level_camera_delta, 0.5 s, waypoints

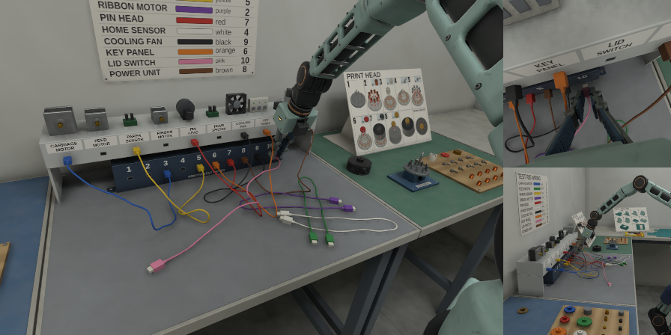R 102 399 823, -20 90 39, 89 0 45, 15. Base. Camera 1263, 3 49 87, 100 -6 0

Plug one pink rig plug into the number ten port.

R496504509500500500485 B500500500
